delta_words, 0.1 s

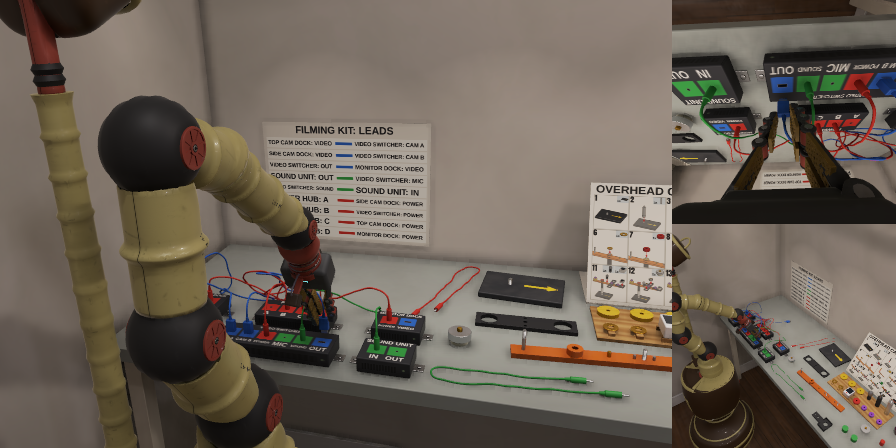R -49 575 1086, 14 87 48, -96 0 29, 19. Base. Camera 1489, -1 33 94, 100 4 0

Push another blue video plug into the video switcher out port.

R left 2 down 2 near 10 tipaway 1 close 9
